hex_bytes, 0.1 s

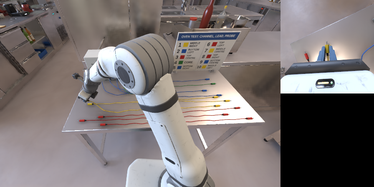R -325 517 456, -49 86 15, 30 1 95, 12. Base. Head 3 46. Camera 591, 0 72 70, 100 0 0

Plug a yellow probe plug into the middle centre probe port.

81B89D7AC7997FE8C1FEF800800800800800
